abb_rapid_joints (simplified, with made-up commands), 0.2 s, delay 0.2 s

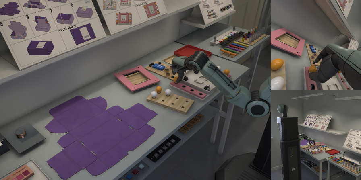R joints 63 17 112 -42 -92 41, 207 -567 871, -14 -24 -96, -48 -83 28, 25, tips 19 25 149, 20 87 150, 8 52 89, -13 48 80. Torso joints 534. Base. Camera 1216 152 1623, -57 -59 -57, -71 71 -2
MoveAbsJ [63.3,17.5,111.5,-42.1,-92.1,40.7], v10, fine, tool0;
g_MoveTo 24.9;
Set_thumb [19.2,25.5,148.9];
Set_index [19.7,86.9,149.8];
Set_middle [7.8,52.1,89.4];
Set_ring [-13.4,48.0,79.6];
Set_torso [534.4];
Set_base [0.0,0.0,0.0];

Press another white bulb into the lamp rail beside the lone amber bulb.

MoveAbsJ [54.1,20.8,109.1,-47.5,-97.9,45.0], v300, fine, tool0;
g_MoveTo 24.7;
Set_thumb [19.1,25.6,148.9];
Set_index [19.5,86.4,149.7];
Set_middle [7.7,52.4,89.7];
Set_ring [-13.4,48.0,79.7];
Set_base [-0.1,0.0,0.0];
